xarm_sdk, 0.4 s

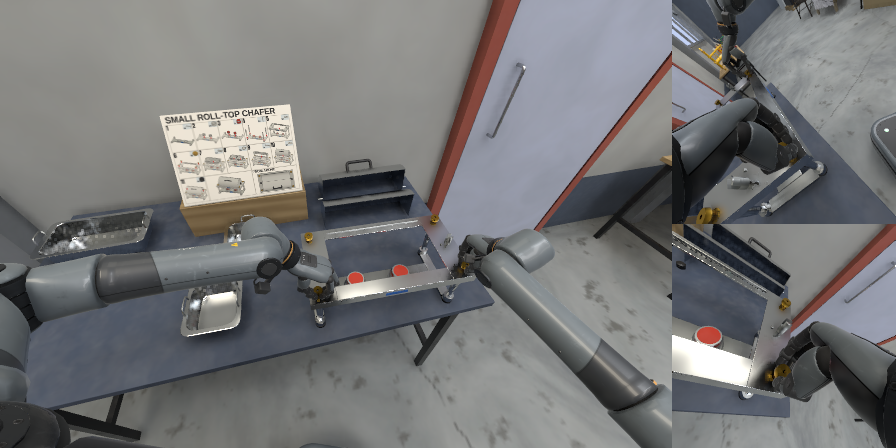R 591 -293 188, 1 1 -100, 100 1 1, 16, tips 15 29 123, 25 61 124, 6 62 124, -14 42 57. L 459 94 189, 0 0 -100, -20 98 0, 5, tips 25 -39 121, 24 -57 122, 6 -64 123, -14 -42 56. Base. Camera 127 10 777, 70 8 -71, 12 -99 0
right.set_servo_cartesian([591.1, -292.9, 188.3, 179.1, -0.5, 90.6])
right.set_gripper_position(139)
right.move_thumb(15.2, 29.5, 123.1)
right.move_index(24.8, 61.4, 124.2)
right.move_middle(5.6, 62.0, 124.4)
right.move_ring(-13.5, 42.4, 56.7)
left.set_servo_cartesian([459.0, 93.7, 188.5, 179.7, -0.1, -168.3])
left.set_gripper_position(49)
left.move_thumb(25.2, -38.5, 120.7)
left.move_index(24.4, -56.8, 122.1)
left.move_middle(5.6, -64.2, 122.9)
left.move_ring(-13.5, -42.4, 56.3)
base.move(0.0, 0.0, 0.0)

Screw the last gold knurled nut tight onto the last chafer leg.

right.set_servo_cartesian([592.9, -294.5, 184.1, 179.4, -0.4, 90.4])
right.set_gripper_position(4)
right.move_thumb(20.4, 57.6, 112.7)
right.move_index(23.8, 49.6, 120.1)
right.move_middle(5.6, 49.3, 118.9)
right.move_ring(-13.3, 41.7, 57.3)
left.set_servo_cartesian([465.9, 94.5, 189.4, 179.4, 0.5, -154.4])
left.set_gripper_position(81)
left.move_thumb(25.3, -36.4, 120.8)
left.move_index(24.5, -59.3, 122.4)
left.move_middle(5.6, -66.3, 122.9)
left.move_ring(-13.4, -42.4, 56.2)
base.move(0.1, 0.0, 0.0)
